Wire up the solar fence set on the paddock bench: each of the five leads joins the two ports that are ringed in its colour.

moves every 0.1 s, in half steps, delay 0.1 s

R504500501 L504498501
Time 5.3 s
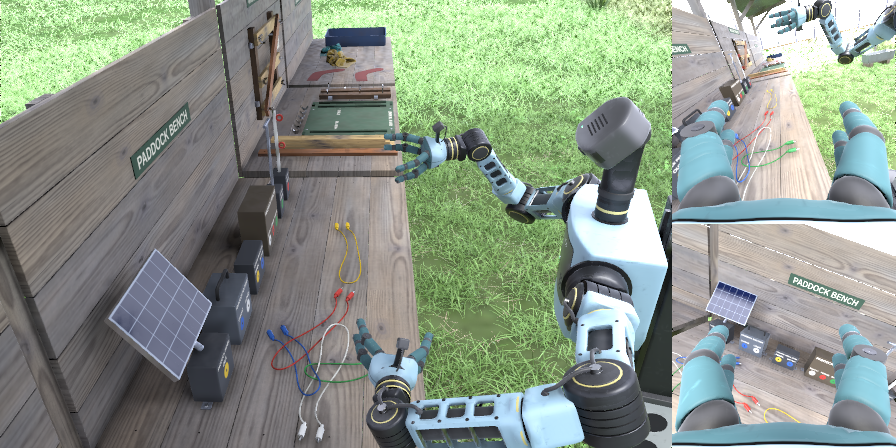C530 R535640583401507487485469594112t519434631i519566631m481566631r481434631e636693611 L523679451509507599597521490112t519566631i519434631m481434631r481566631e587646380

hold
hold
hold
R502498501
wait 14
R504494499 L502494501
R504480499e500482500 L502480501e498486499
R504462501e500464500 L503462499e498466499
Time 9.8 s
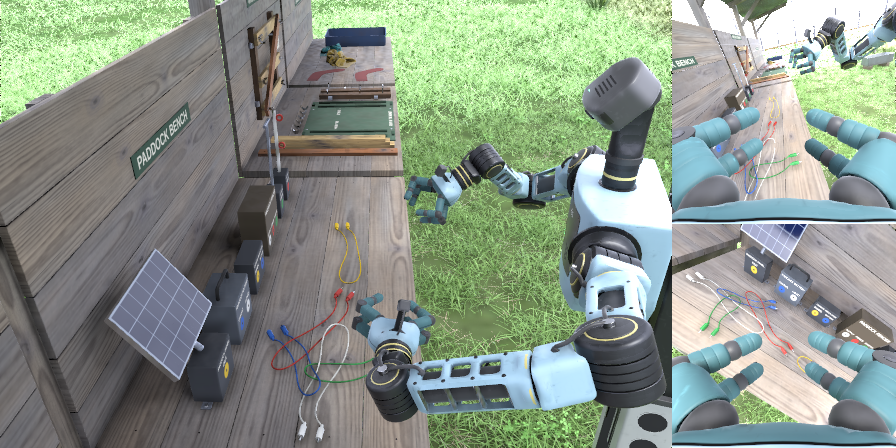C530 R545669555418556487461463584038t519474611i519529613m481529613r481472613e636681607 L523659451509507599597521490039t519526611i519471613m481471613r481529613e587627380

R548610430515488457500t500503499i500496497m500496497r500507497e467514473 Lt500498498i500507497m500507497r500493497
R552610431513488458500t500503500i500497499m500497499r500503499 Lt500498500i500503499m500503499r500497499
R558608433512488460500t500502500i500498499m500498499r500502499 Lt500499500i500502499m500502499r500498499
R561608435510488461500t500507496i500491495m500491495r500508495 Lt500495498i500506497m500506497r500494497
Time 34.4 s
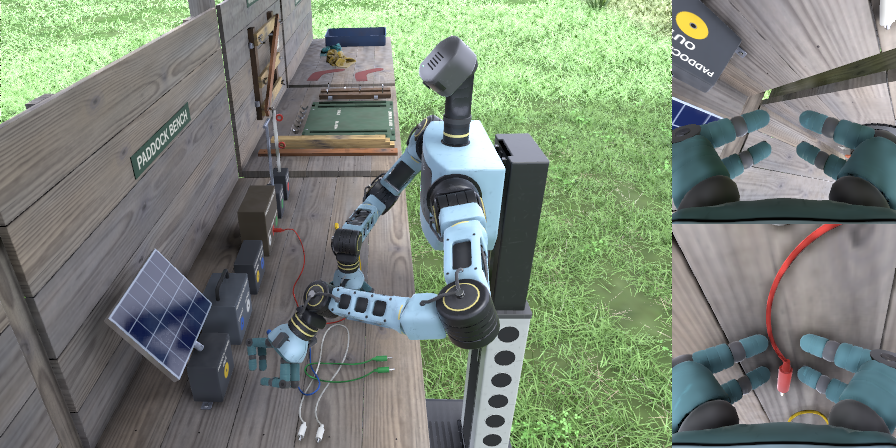C530 R503748566500600500404500527024t518480609i519521609m481520609r481479609e531696637 L454710458435571472563529428025t519521609i519479609m481479609r481521609e553651435

Rt500504501i500496501m500496501r500504501
Rt500504501i500496501m500496501r500504501
Rt500504501i500496501m500496501r500504501
Rt500505500i500495500m500495500r500505500
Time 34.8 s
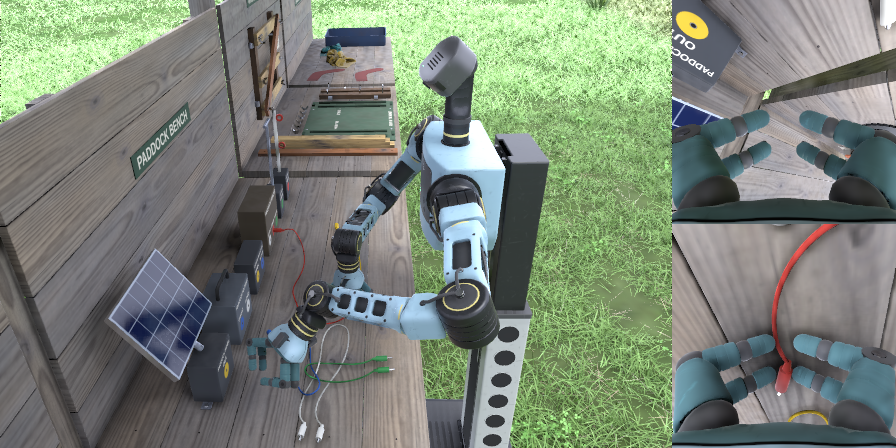C530 R502748566500600500404500527014t518485609i519516609m481515609r481485609e531696637 L454710458435571472563529428025t519521609i519479609m481479609r481521609e553651435

Rt500505500i500495500m500498500r500505500
Rt500505500i500495500m500501500r500499500
Rt500505500i500495500
Rt500505500i500495500
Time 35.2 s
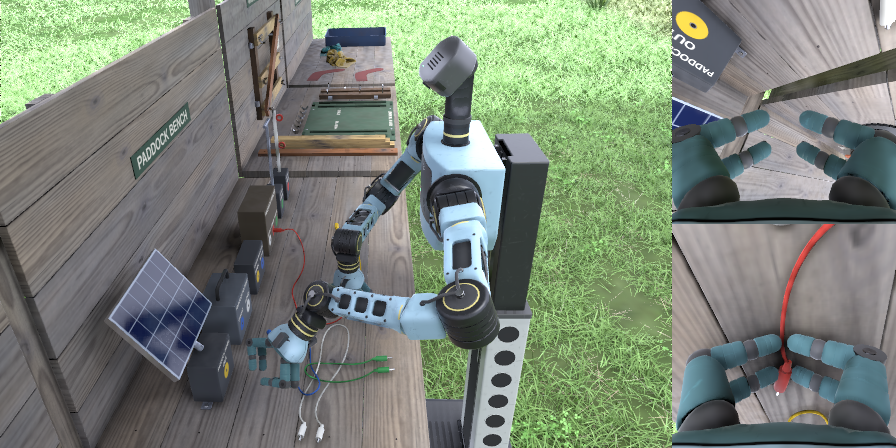C530 R503748566500600500404500527003t518491609i519510609m481514609r481487609e531696637 L454710458435571472563529428025t519521609i519479609m481479609r481521609e553651435

Rt500505500i500495500
Rt500505500i500495500
Rt501500500i500499500
Rt500506494i500489491m500489493r500511493
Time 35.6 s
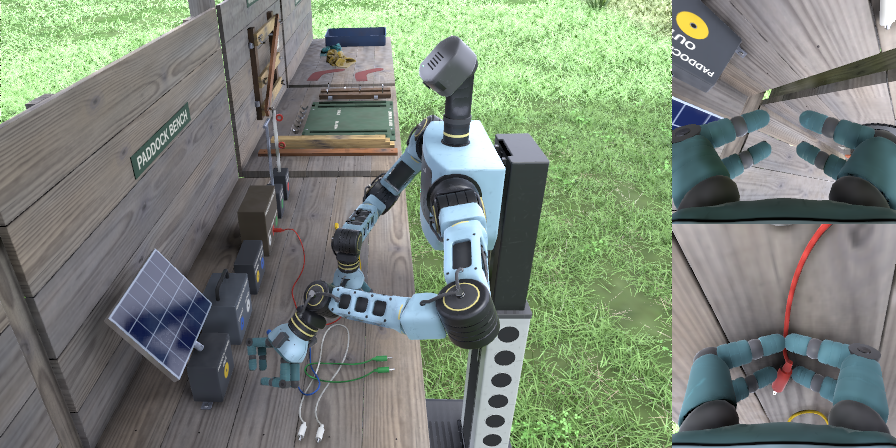C530 R503748566499600500404500527000t518494610i519508610m481515609r481485609e531696638 L454710458435571472563529428025t519521609i519479609m481479609r481521609e553651435

Rt500512488i500481482m500480484r500520484
Rt500516484i500477473m500476476r500524476
R504500501i500478475m500478477r500522478
Ri500479476m500478478r500521479
